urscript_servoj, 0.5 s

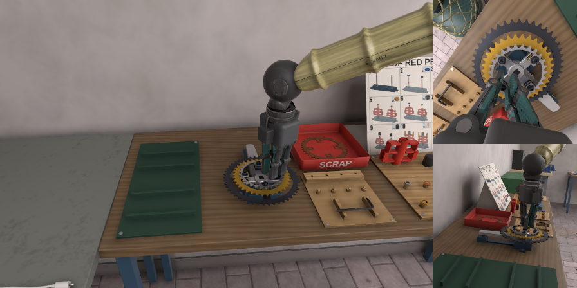R joints 146 20 40 108 139 62 123, 663 -55 94, 0 0 -100, 96 29 0, 15. Torso joints 430. Camera 119 229 558, 81 -20 -55, -25 -97 -2
servoj([2.5554, 0.3499, 0.7010, 1.8863, 2.4341, 1.0820, 2.1548])
rq_move(222)
set_torso([0.430])

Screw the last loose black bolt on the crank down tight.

servoj([2.5326, 0.3651, 0.8039, 1.9198, 2.3896, 1.1177, 1.9264])
